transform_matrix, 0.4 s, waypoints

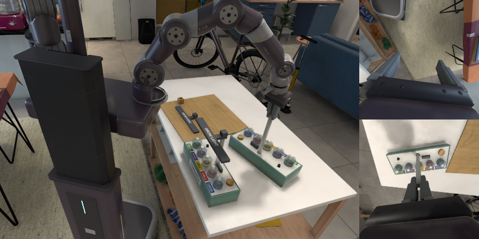R 182 -659 271, 14 -12 -98, 63 78 -1, 12. L 337 462 296, 0 0 -100, 0 100 0, 94. Base. Camera -691 -436 803, 80 14 -58, 21 -97 6
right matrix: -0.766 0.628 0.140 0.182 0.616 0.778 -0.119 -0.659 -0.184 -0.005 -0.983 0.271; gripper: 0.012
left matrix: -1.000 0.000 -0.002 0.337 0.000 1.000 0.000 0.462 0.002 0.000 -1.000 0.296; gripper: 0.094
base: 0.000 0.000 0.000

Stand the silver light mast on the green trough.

right matrix: -0.766 0.628 0.140 0.182 0.617 0.778 -0.119 -0.659 -0.184 -0.005 -0.983 0.264; gripper: 0.000
left matrix: -1.000 0.000 -0.001 0.337 0.000 1.000 0.000 0.462 0.001 0.000 -1.000 0.295
